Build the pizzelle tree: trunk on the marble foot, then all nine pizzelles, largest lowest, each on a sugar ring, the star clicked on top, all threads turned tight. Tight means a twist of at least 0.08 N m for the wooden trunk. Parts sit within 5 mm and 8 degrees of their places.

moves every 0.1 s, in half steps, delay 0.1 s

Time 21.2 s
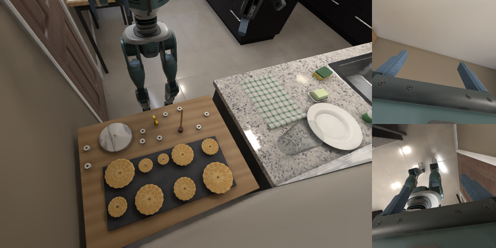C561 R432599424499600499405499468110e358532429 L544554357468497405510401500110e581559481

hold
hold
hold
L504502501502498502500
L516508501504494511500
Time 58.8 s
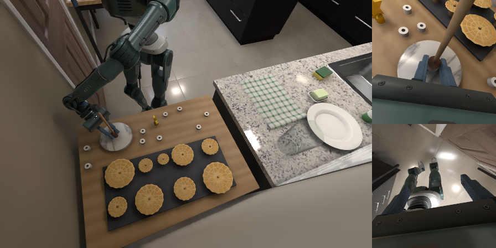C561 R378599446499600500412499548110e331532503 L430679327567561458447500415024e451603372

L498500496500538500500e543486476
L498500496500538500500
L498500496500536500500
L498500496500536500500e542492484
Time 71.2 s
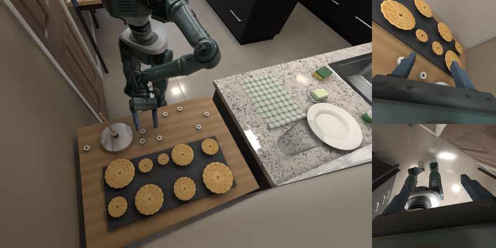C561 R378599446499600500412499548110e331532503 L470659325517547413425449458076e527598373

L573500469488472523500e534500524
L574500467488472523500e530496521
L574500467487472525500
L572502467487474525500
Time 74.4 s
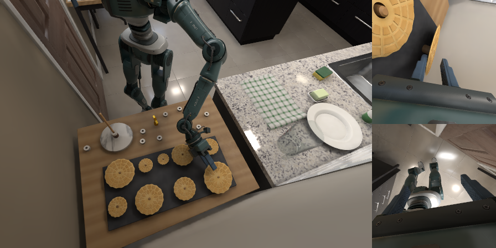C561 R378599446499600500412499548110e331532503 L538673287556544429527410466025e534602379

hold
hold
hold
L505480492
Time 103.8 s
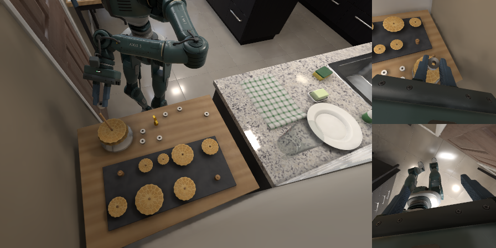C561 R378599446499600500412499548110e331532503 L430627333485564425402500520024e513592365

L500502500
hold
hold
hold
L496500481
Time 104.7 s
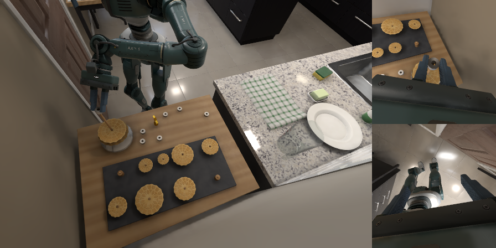C561 R378599446499600500412499548110e331532503 L429628327485564425402500520024e512592365

L498528498
L500546500
L502558500
L502570500
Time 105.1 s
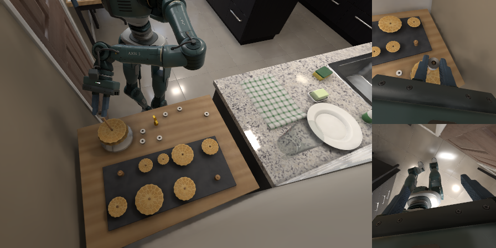C561 R378599446499600500412499548110e332533503 L428635326485564425402500520024e512593365

L502580500
L500584500
L500582500
L500574500
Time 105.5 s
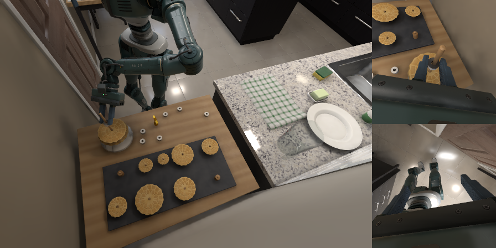C561 R378599446499600500412499548110e332533503 L428651326484564425402500520024e511600366

L502562500
L502544500
L502526500500500500510
L500510500
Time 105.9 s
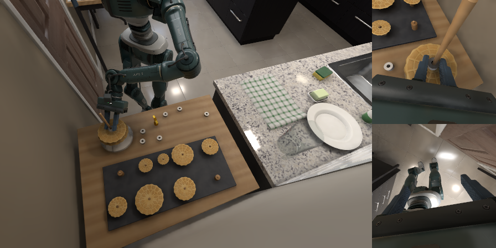C561 R378599446499600500412499548110e332533503 L428663326484564425402500520024e509606367

hold
hold
L500500500
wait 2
L506490525
L511480547500500500533
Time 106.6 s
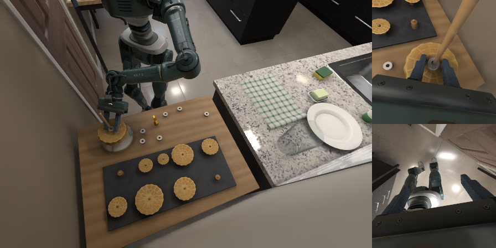C561 R378599446499600500412499548110e332533503 L428664326484564425402500520034e509607367

L525478553501494510500
L540484542500486520500
L557488528501482526500
L567488513501480530500
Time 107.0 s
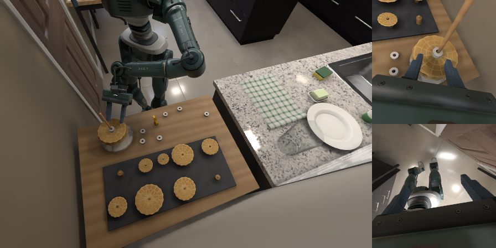C561 R378599446499600500412499548110e331533503 L433660336483563424402493516051e515607369

L569490491503480532500
L567494471503480532500e567476537
L561496454501478530500e555476532
L556500445501478530500e543482529
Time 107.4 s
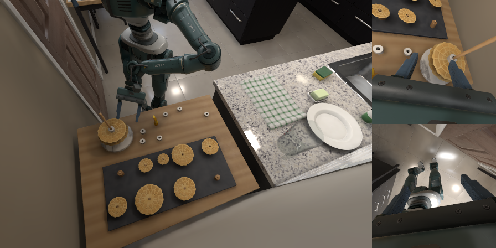C561 R378599446499600500412499548110e331532503 L447658335480560423405470502067e530604376

L548502443501480532500e536482524
L546500438501480532500e528486521
L543502436503480532500
L539504434503478532500
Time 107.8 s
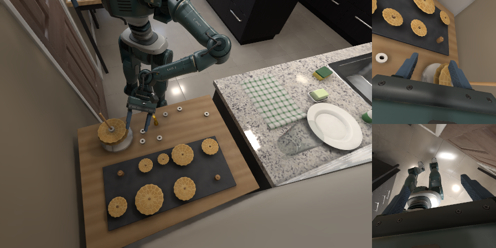C561 R378599446499600500412499548110e331532503 L458658323478556420415449487067e538600381

L537506431501478532500
L533506433501480530500
L533508433501480530500
L529508431501480532500
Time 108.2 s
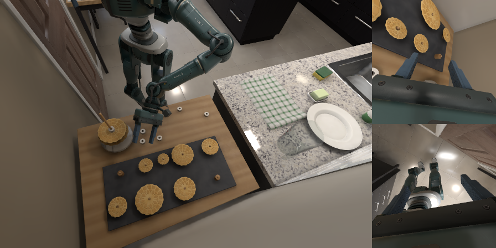C561 R378599446499600500412499548110e331532503 L465659308478553418432432474067e540600383

L529512431503480532500
L527512432503480532500
L525516432501478532500
L523520432501478532500
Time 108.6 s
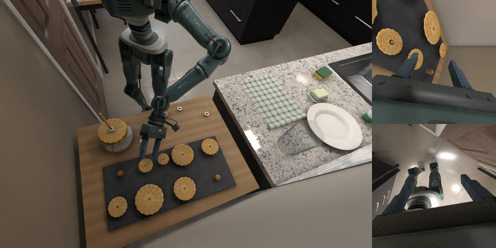C561 R378599446499600500412499548110e331532503 L471661294478549416454419465067e537603382

L521524434503480530500
L517526435501480530500
L511530449501482526500
L506530464502486520500
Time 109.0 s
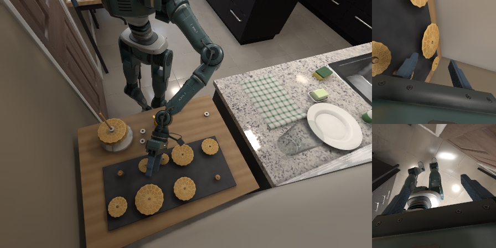C561 R378599446499600500412499548110e331532503 L476666279480545413480411459067e531610379

L502518484
L500506496500498504500
hold
hold
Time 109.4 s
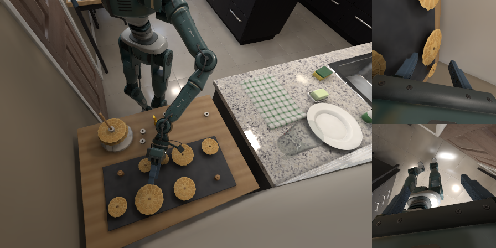C561 R378599446499600500412499548110e331532503 L476670274481544412491410457067e527614378

L494510475
L491518453
L488518457
L494510475500500500460
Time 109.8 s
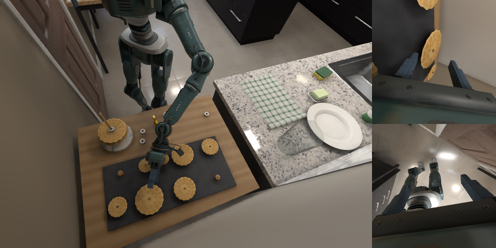C561 R378599446499600500412499548110e331532503 L475672270481544412491410457067e522616376

L499504492500500500460
L500500496500500500460
L500500498500500498460
L500500498500500498460
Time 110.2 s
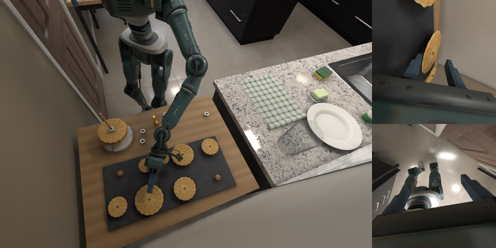C561 R378599446499600500412499548110e331532503 L475673266481544412491410457045e518617374

L500500500498500500464
hold
L498502502500500500500
hold
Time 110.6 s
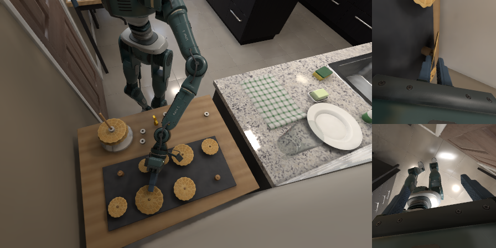C561 R378599446499600500412499548110e331532503 L475673266481544412490410458009e517618374

hold
L497480492
L493458489500502502500
L481438512494506503500e532466499
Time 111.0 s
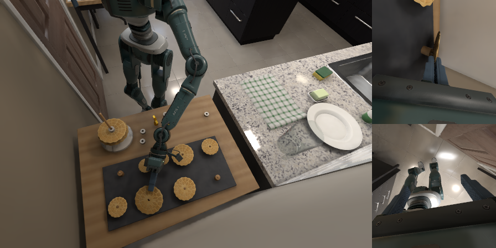C561 R378599446499600500412499548110e331532503 L474672266482544412491410457003e517617374

L467432545489512505500
L455428566487518507500
L452428576485520507500
L448428581485520507500
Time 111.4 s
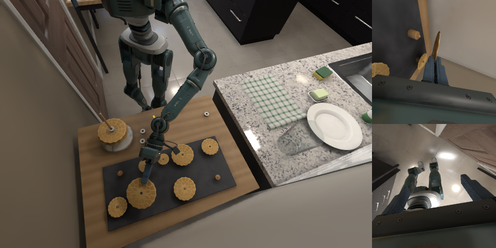C561 R378599446499600500412499548110e332532503 L468659273474538411491407463003e527610376

L447432585483520508500
L447434589483520508500
L447438591485520509500
L447440591485520507500
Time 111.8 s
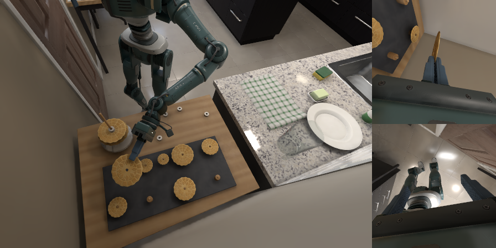C561 R378599446499600500412499548110e331532503 L458644291459526412492404475003e537607382

L447446591483518506500
L446450595485518509500
L446452599485520509500
L446460599485520507500e507494507
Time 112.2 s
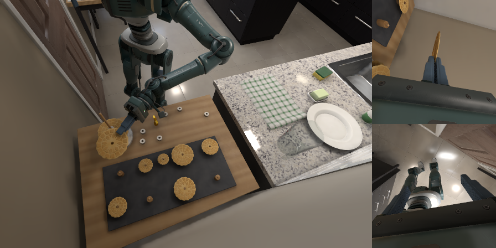C561 R378599446499600500412499548110e331532503 L447632311447514416494401487003e542605386

L446470597483520506500
L456492582487516507500
L468512561491514505500
L483512530494508503500
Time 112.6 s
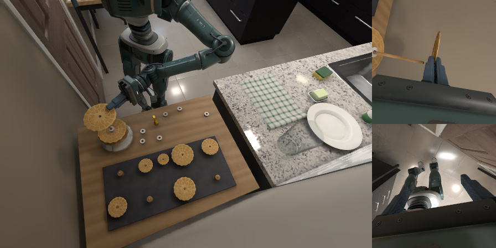C561 R378599446499600500413499548110e331532503 L436626331436503423498400497003e543605388

L495506510
hold
hold
L498504500
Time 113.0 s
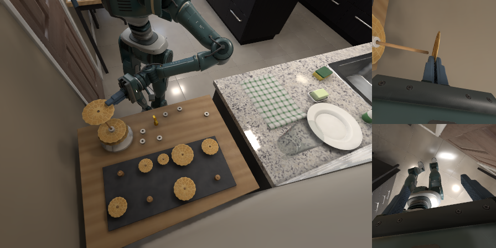C561 R378599446499600500412499548110e331532503 L434628335433500426500400500003e542608388

L498512500
L498524500
L500534500
L500552500502500496500
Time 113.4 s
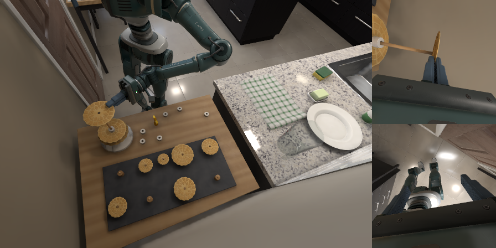C561 R378599446499600500412499548110e331532503 L434631335433500426500400500003e542609388

L500568500505500494500
L500584502507500495500
L502590500507500495500e482532500
L502586500507500495500e482528498
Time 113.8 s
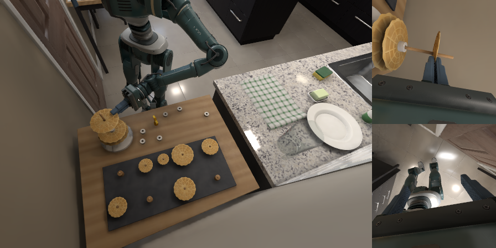C561 R378599446499600500412499548110e331532503 L434646335433504426497400497003e540615389

L500570500507500495500
L500550502
L502530500502500498518
L502512500
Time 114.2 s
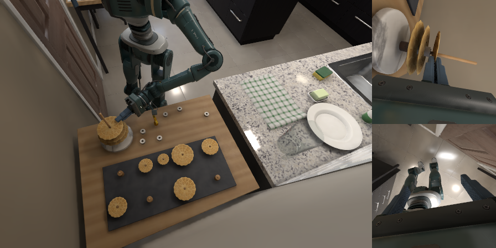C561 R378599446499600500412499548110e331532503 L434659335433509426494400494004e536620389

L500502500
hold
hold
hold
hold
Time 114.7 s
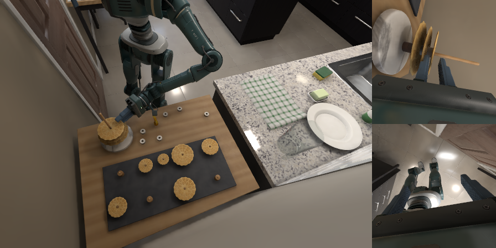C561 R378599446499600500412499548110e331532503 L434660335433509426494400493021e536621389

hold
hold
L500498500
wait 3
L516500520
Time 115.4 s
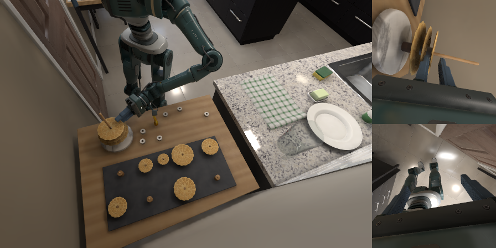C561 R378599446499600500412499548110e331532503 L434660335433509426494400493021e536620389

L535498536500498498521
L547490535503494492500
L550480521508490485500
L561482510513488475500
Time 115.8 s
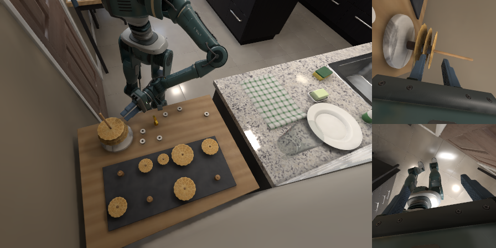C561 R378599446499600500412499548110e331532503 L441658341436513424490401491039e541617391

L576488504515484471500
L586498501515482469500
L589504499515482469500
L587508499515484469500
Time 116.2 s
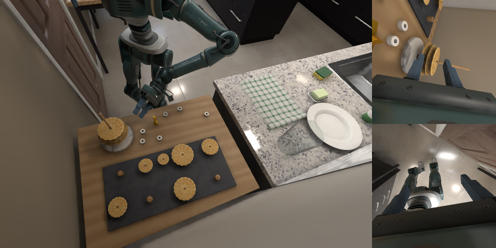C561 R378599446499600500412499548110e331532503 L458657342450533420472406479042e549603394

L587510499515482469500
L589512499515482469500
L589514499515482469500
L590516501515482467500
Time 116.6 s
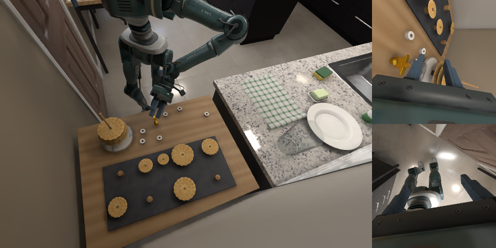C561 R378599446499600500412499548110e331532503 L476659341470551420455418464042e553591398

L588516503515482467500
L588516503515482469500
L590518505515482469500
L590520507515482469500
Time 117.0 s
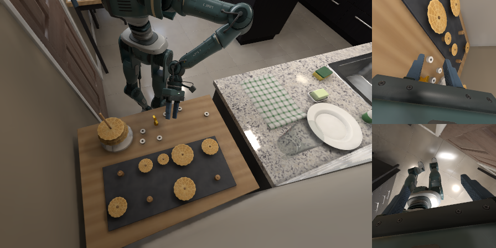C561 R378599446499600500412499548110e331532503 L495663342493564424443435450042e555583401

L590520509515482469500
L587520511515482469500
L587520513515482467500
L585522519517482468500
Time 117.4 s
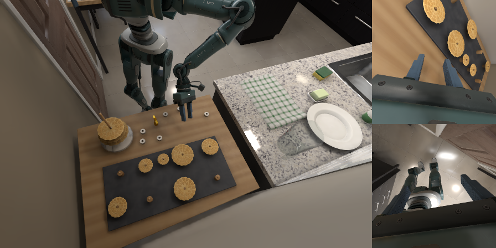C561 R378599446499600500412499548110e331532503 L513667344518571432438455436042e556579403

L584524523517482468500
L582524528515482469500
L577526536515482469500
L569528549515482467500
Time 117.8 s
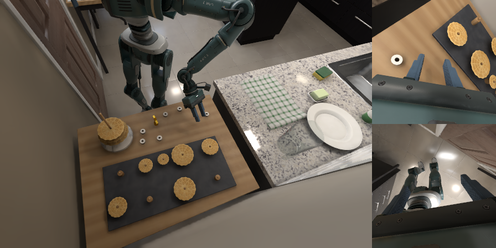C561 R378599446499600500412499548110e331532503 L531672349542571444439477424042e556579402

L555528556515482469500
L533524556513484473500
L515516548510488479500
L503508528
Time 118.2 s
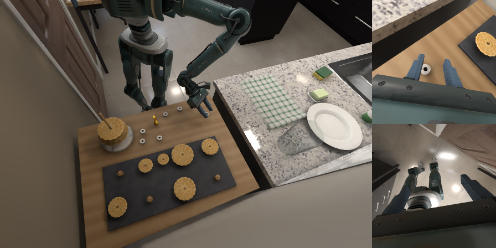C561 R378599446499600500412499548110e331532503 L540677360562565457446497416042e555585400

L501502510
hold
hold
L496520500
L494538499
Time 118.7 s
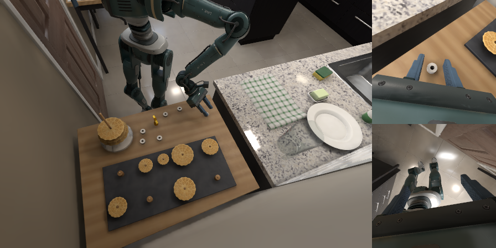C561 R378599446499600500412499548110e331532503 L541678362565564459447500415042e554588400

L496536502
L500522500500500500479
L500512500
hold
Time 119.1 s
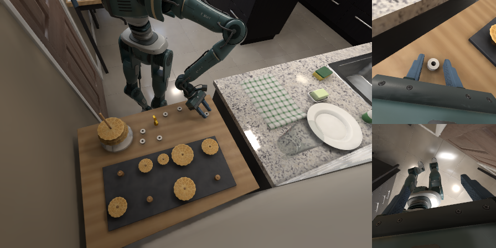C561 R378599446499600500412499548110e331532503 L540684362565564459447500415042e553593398

hold
hold
hold
hold
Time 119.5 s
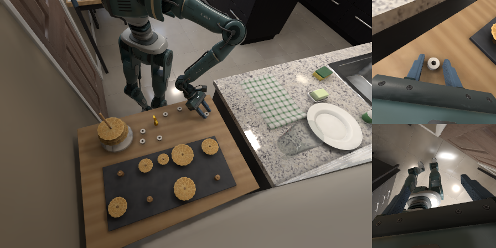C561 R378599446499600500412499548110e331532503 L540685362565564459447500415036e553594398

hold
hold
L501482494
L498464484500504500496
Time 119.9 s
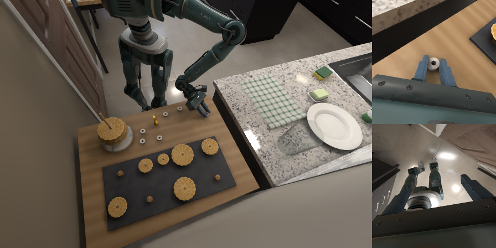C561 R378599446499600500412499548110e331532503 L540685362565564459447500415024e553594398

L484452458500514500500
L466450434500524500500
L443446428500530500500
L424444438500532500500
